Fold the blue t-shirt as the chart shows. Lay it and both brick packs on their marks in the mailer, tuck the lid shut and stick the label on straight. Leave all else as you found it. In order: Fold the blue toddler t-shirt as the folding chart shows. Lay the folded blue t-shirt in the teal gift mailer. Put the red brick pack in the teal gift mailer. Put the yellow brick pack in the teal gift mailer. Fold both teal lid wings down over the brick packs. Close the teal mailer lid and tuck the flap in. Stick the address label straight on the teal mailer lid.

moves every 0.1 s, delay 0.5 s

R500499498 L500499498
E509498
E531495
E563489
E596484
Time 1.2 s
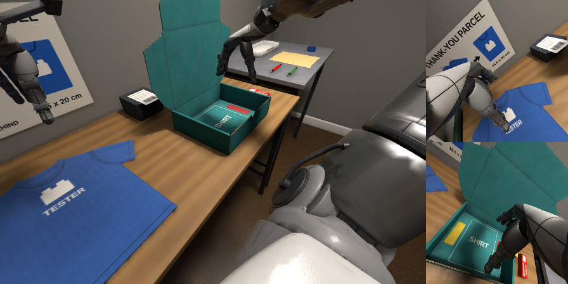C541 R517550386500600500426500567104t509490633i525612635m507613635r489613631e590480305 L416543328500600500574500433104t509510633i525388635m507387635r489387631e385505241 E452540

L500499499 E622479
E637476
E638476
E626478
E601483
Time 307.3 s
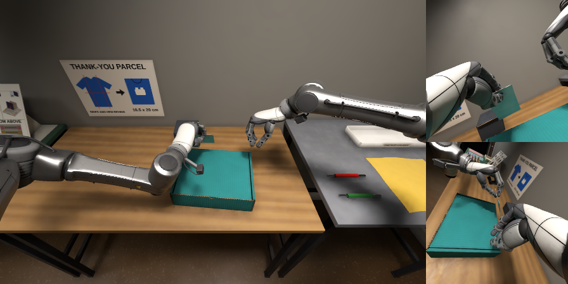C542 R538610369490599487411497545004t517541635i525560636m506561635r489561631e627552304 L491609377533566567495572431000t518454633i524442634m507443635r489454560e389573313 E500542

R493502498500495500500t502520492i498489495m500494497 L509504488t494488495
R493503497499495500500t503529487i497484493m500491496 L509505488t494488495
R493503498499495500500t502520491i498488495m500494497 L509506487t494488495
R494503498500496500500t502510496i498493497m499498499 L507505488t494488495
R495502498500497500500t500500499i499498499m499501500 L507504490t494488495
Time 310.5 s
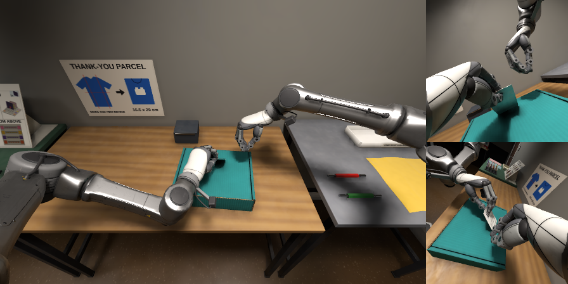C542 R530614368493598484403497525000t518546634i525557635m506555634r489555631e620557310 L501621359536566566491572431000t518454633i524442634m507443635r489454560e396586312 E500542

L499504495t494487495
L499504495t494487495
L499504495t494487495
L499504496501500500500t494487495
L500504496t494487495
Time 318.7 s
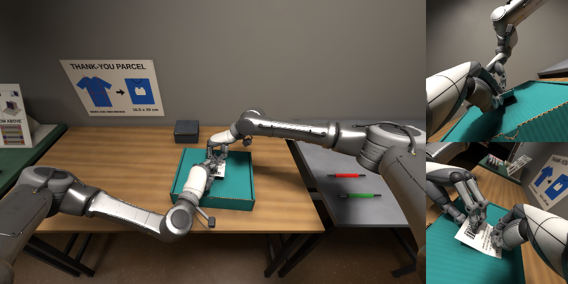C542 R503636370492598484403497525000t518546634i525557635m506554633r489554631e600570321 L500632353536564568492575434011t516463633i525436634m507436635r489455562e397594309 E500542

hold
L500499498t500501500
hold
Lt500499500
Lt500497500
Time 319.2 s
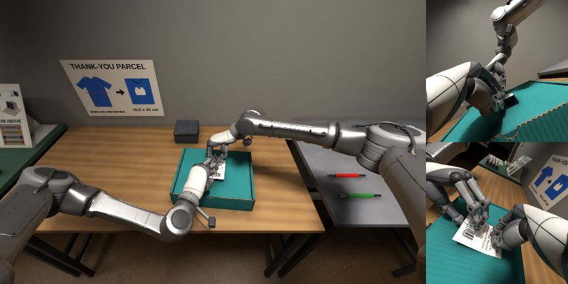C542 R503636370492598484403497525000t518546634i525557635m506554633r489554631e600570321 L500632353536564568492575434025t515472634i526431635m507431636r489456570e397594309 E500542

Rt501503499 L500498498t501496500
L499497496t500498500m500500499
L499496493t500498500i500499500
L499495491m500499500e499497501
L498494490i500499500
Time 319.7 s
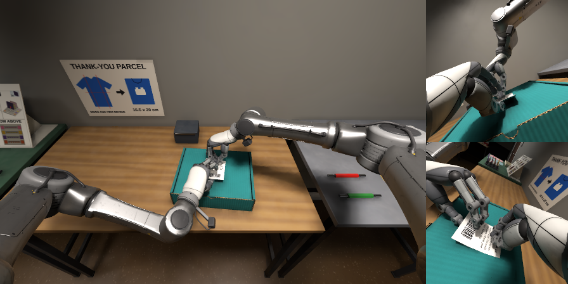C542 R503636370492598484403497525000t518546634i525557635m506554633r489554631e600570321 L500632352536564568492575434025t515472634i525431635m507430636r489457571e397594309 E500542

L498493489
L498493488
L498494488
L497494488
L497494489
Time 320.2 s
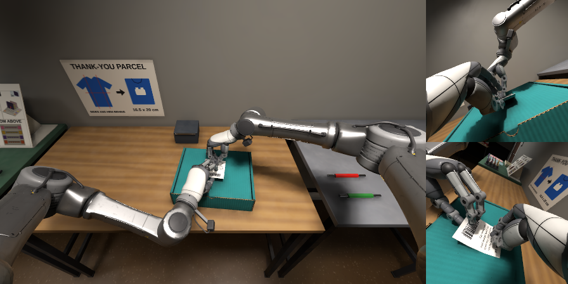C542 R503636370492598484403497525000t518546633i525557635m506554633r489554631e600570321 L500630349536564568492575434023t515469634i526430635m507430635r489457571e396594308 E500542

L497494488e497498500
L497495488
L497494488
L497494488
L496495487
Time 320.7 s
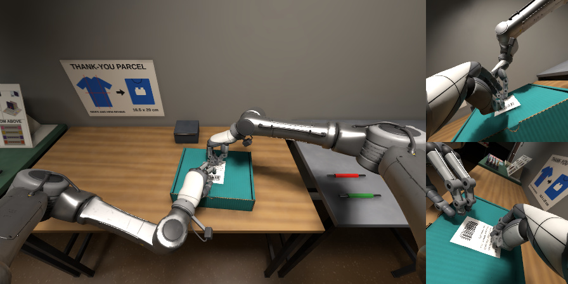C542 R503636370492598484403497525000t518546633i525557635m506554633r489554631e600570321 L498626343536564568492575434023t515469634i526430635m507430635r489457571e394595306 E500542

L495495487
L496495488e496498499
L496496488
L496496489
L496497491
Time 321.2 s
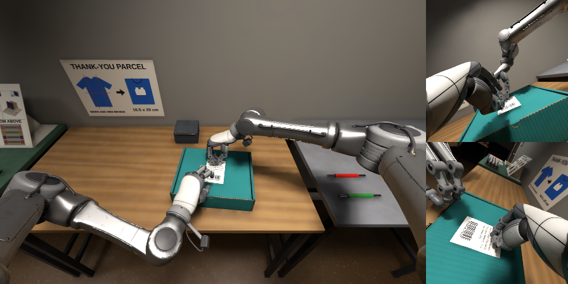C542 R503636370492598484403497525000t518546633i525557635m506554633r489554631e600570321 L496624336536564568492575434023t515469634i526430635m507430635r489457571e392596305 E500542

L497498493
L498498494
hold
hold
hold
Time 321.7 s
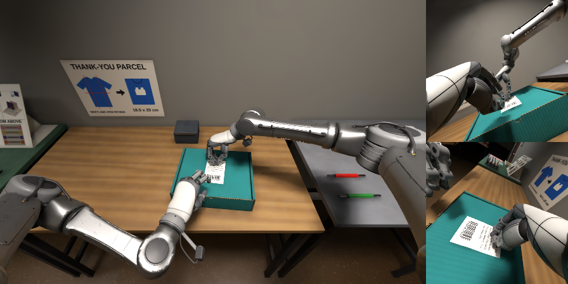C542 R503636370492598484403497525000t518546633i525557635m506554633r489554631e600570321 L493622330536564568492575434023t515469634i526430635m507430635r489457571e391597303 E500542

hold
hold
L501500500
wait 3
R501501499
R501499499
R501497498
R500495498
R500493496501500500500
R499494493502500500500
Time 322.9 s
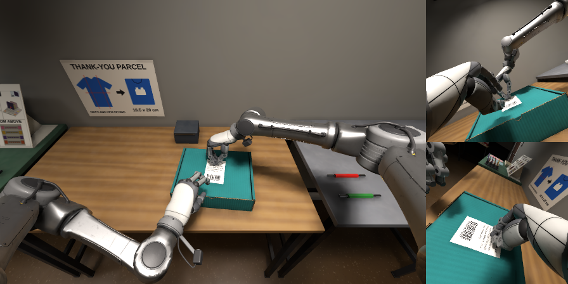C542 R503636370493598484403497525000t518546633i525557635m506554633r489554631e600570321 L493621329536564568492575434023t515469634i526430635m507430635r489457571e390597303 E500542

R499495491503500499500
R499496491504500499500
R499498490504500499500
R499500489503500499500
R499500489502500500500
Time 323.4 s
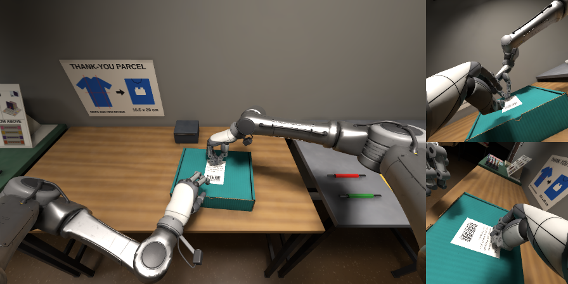C542 R503634369493599485403497525000t518546633i525557635m506555634r489555631e602569320 L493621329536564568492575434023t515469634i526430635m507430635r489457571e390597302 E500542

R498500489502500500500
R498501490502500500500
R499501491502500500500
R500502494
R500504497
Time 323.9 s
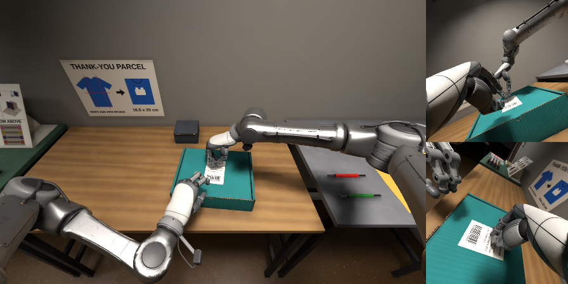C542 R503633364495599491403497525000t518546633i525557635m506555634r489555631e605568319 L493621329536564568492575434023t515469634i526430635m507430635r489457571e390597302 E500542

R500505498
R500506498e497500502
R500505498e497499502
R500502499e498500501
Rt502508497i499495498m500499500e497503501
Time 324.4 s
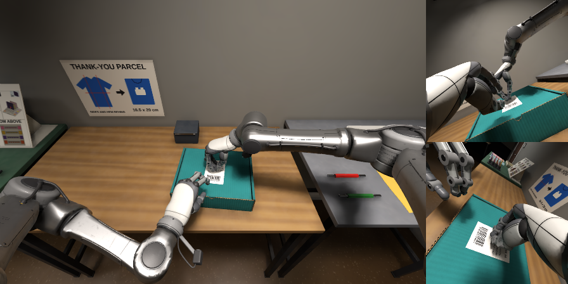C542 R502634361495600494403496525000t518546633i525557635m506555634r489555631e606570318 L493621329536564568492575434023t515469634i526430635m507430635r489457571e390597302 E500542

R501502499t502521492i497487495m500495499
Rt504532484i496481491m500492496
Rt504532484m500492496
Rt504530484i496480490
R501500499500500499500t503530484
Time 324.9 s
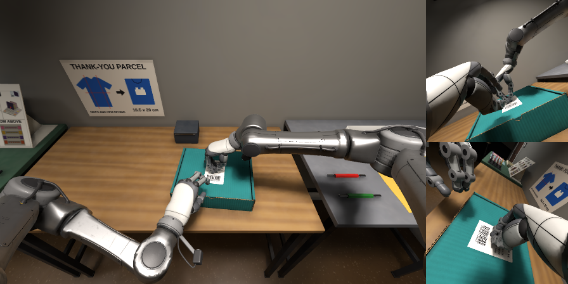C542 R502636361494600494403496525000t518546633i525557635m506555634r489555631e606570318 L493621329536564568492575434023t515469634i526430635m507430635r489457571e390597302 E500542

R500499499t503529484
R499497498t503528484
R500494497t503528485
R500493496t504520489i495484493m499496498
R499494495t502512494i497489496m499498500
